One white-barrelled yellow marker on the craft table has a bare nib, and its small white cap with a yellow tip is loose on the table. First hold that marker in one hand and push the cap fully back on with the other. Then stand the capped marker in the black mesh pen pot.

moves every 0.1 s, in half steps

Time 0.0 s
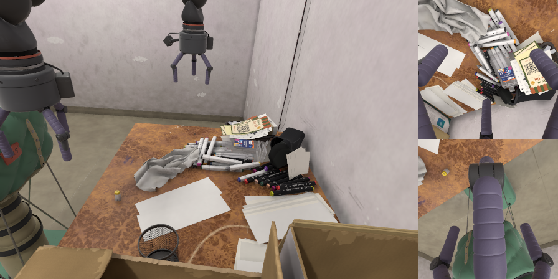C532 R431567339500600500498500400102e360455324 L491562440500600500503500600102e407478456

R498498500 L498496500
R498498502 L498500500500504500500
R499500506500502500494 L500502498502512498494
R502504516 L505510491506526497500
R504510526500504500491 L510520484509542495487
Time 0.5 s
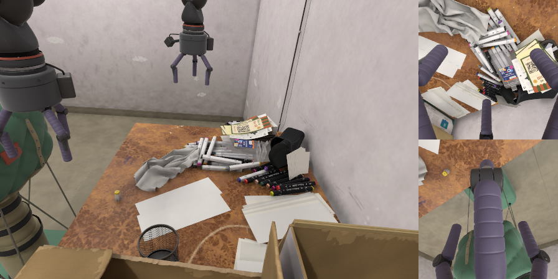C532 R431567340500600500497500400096e361455324 L491563439501600501509499600102e408478456

R507518535500506500500 L515532478513562492500
R510524545500508500490 L520540473517580492483
R511530551500510500500 L522546469523594491500
R512536553500510500489 L525550466525602490492
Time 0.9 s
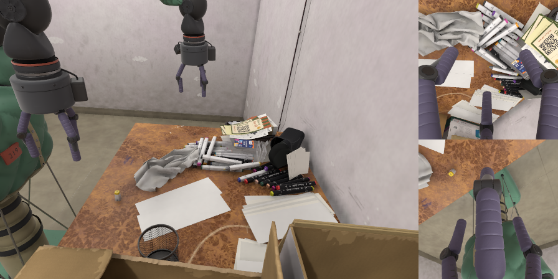C532 R433571347499600500493500400080e366457327 L494570435507599509548489587082e410480452

R512538553500510498500 L527552464527604492500
R511540551500510498490 L527552462529606494492
R509542551500510498500 L527552464532604495500
R511546549502510500496 L527550462534604495493
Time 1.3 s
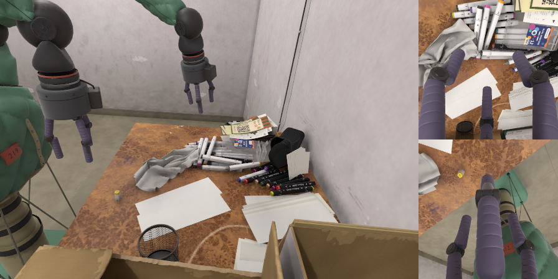C532 R435578354500600500487499401062e373461331 L499578430517597516585477548067e412484446

R511548547502508500500 L527552462536604497500
R510550543500508500497 L527552464538604499492
R508550541500508498500 L527552462540602498500
R508552539500508498497 L527552462542600498492
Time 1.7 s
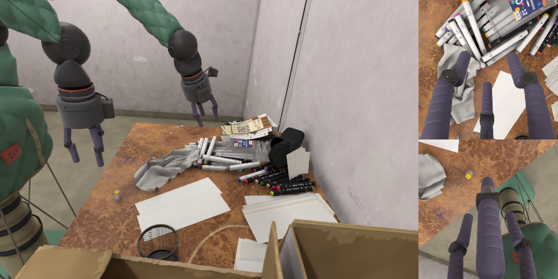C532 R437587363499600500482500402056e380466335 L505588423532592523594473477052e415489440

R505554536500508498500 L527550462544600500500
R507556533500508500497 L527552462546598499493
R505560532502508500500 L527552462551598501500
R506560529502508500497 L527552462553596501493
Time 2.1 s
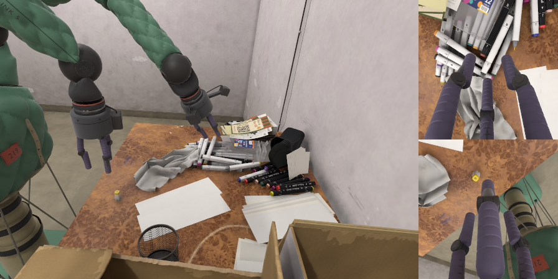C532 R439597369499600500477500403049e387472339 L510597416545586524564487424038e417496436

R504560526 L527550462555594500500
R503558524500506498500 L527550462554592498495
R503554520500506498500 L523546464550584499500
R503548518 L520538469544572498500
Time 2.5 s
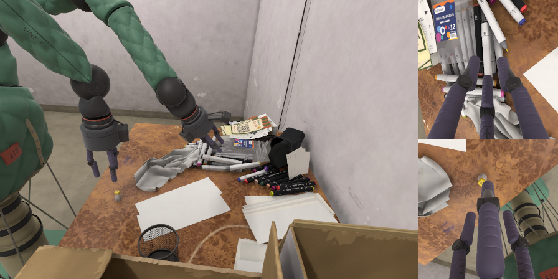C532 R440608373499600500473500404046e393479343 L514607410558579522516516403026e419504431

R502534514500504498500 L515528478534554499500
R499524510500502500497 L510518484524538499500
R499512506 L505508493516522498500
hold
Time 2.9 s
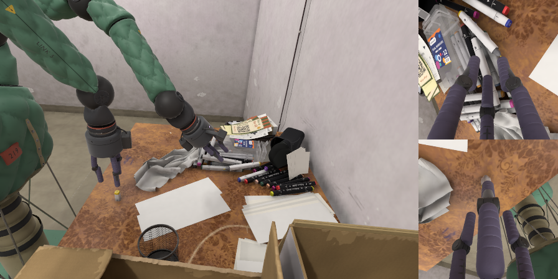C532 R440613375500600500472500404046e395483344 L517611406564575519491532406027e420509430

L500500500
L498498500
hold
hold
hold
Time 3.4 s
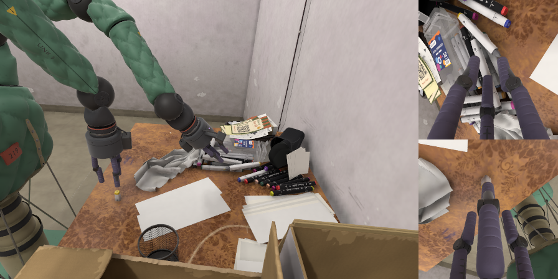C532 R440613375500600500472500404043e395483344 L517611406564574519489534406027e421509430

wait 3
R498496500 L496494503
R496494501 L496492503
hold
hold
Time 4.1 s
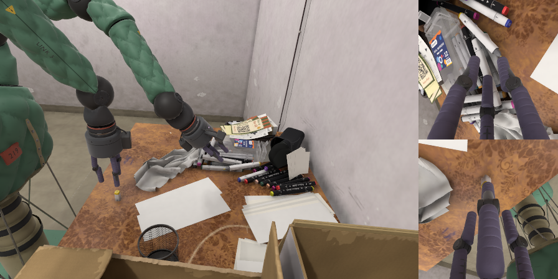C532 R440613375500600500472500404043e395483344 L517611406564574519489534406027e420509430

hold
hold
R500504500 L507504503
R502512500 L515514506
R506526497 L532532512
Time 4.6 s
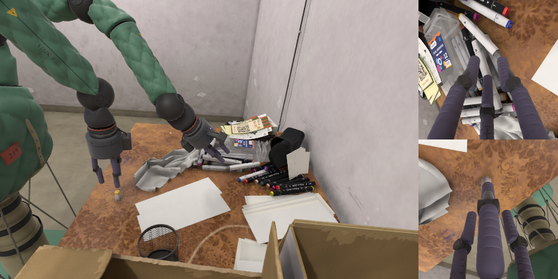C532 R440614374500600500472500404043e396484344 L519612407564574520490534406027e421510430

R508538497 L542544514
R508542497 L545546516
R506540497 L540540514
R502534500 L530530512
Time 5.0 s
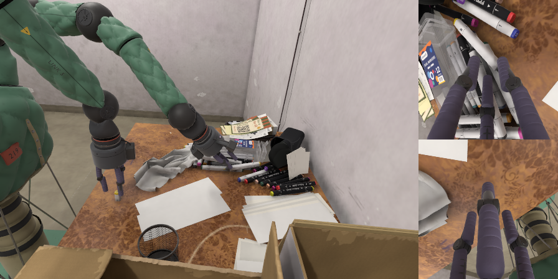C532 R442622374499600500472500404043e399489345 L526620409564574520490534406026e423522429

R498530500 L523524509
R498526500 L517518508
R498520500 L513516506
L507510503
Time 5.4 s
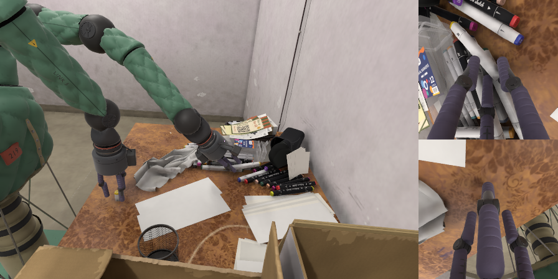C532 R442626374499600500472500404043e401493345 L530624410564574520489534406027e424529428

R498504500
hold
R498498500500500498460 L498496500500500500474
R498498502500500498460
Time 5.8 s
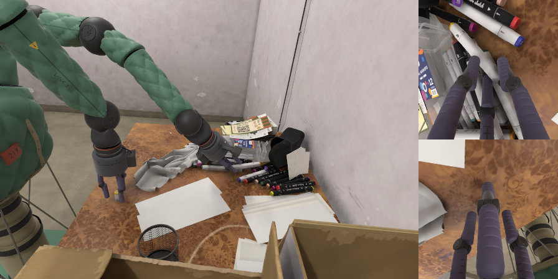C532 R442627374500600500472500404043e401494345 L530625410564574520489534406027e424530428

R498496502500500500460
hold
R498496500500500500466
hold
